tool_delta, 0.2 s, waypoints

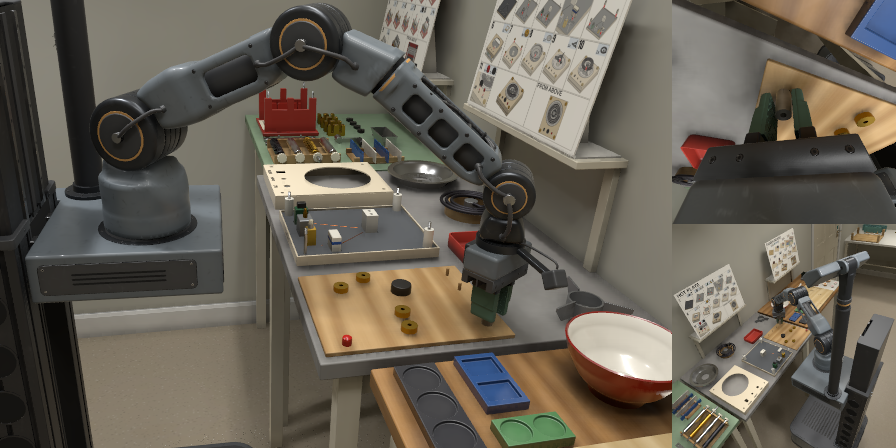R 253 464 785, 0 100 0, -72 0 -69, 21. Base. Camera 501, 2 40 92, 100 -5 0

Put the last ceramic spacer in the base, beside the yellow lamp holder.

R500500500500500500479 B500500500
